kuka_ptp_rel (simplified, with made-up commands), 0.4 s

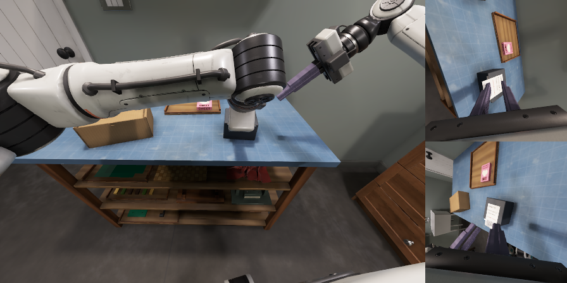R joints 102 63 -78 70 125 -93 33, 527 -323 168, 19 64 -74, -20 -71 -67, 0. L joints 102 -6 -82 92 53 -88 171, 508 -167 137, 73 -22 -64, 62 -18 77, 30. Torso joints 196. Base. Head -13 41. Camera 151 -19 353, 73 -16 -66, -22 -98 0

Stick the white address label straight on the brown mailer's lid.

R: PTP_REL {A1 0.04, A2 0.13, A3 0.12, A4 0.42, A5 0.04, A6 0.15, A7 0.26}
R: GRIP(0.2)
L: PTP_REL {A1 0.15, A2 0.11, A3 0.02, A4 0.41, A5 -0.04, A6 -0.37, A7 0.11}
SET_base({forward -20.5, left 1.2, turn_left -2.65})
